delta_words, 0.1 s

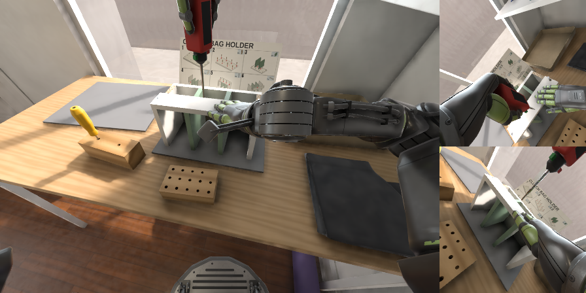R 30 302 311, -6 98 20, -30 -21 93, 31, tips 56 104 74, 27 144 96, 4 156 99, -17 145 96, -40 123 85. L -39 67 382, 0 100 -1, -57 -1 -82, 36, tips 15 -20 124, 21 -72 125, 4 -71 125, -13 -67 122, -28 -88 110. Base. Head 0 47. Camera 454, 0 73 68, 100 0 0

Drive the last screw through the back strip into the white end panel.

R right 2 down 15 near 3 tipnear 5 tipright 2 close 15t500500500i499492508m501483516r501492508l500500500 L right 52 up 11 away 4 cw 2 close 15t501467489i499520494m500511496r500504499l500499500 B500500500 E499500
